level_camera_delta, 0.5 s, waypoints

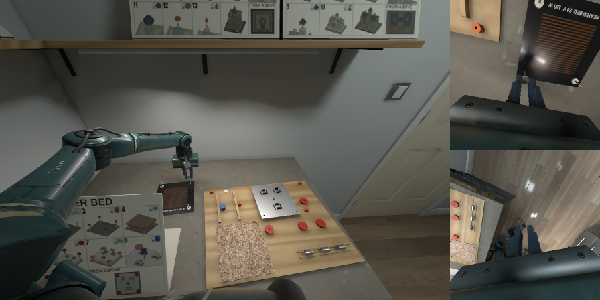R 526 309 -2, 1 100 0, 65 -1 -76, 12. L -178 529 528, -1 100 -1, -99 -1 -11, 15. Base. Camera 592, 0 58 82, 100 0 0

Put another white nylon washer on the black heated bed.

R500500500 L500518501500500500494
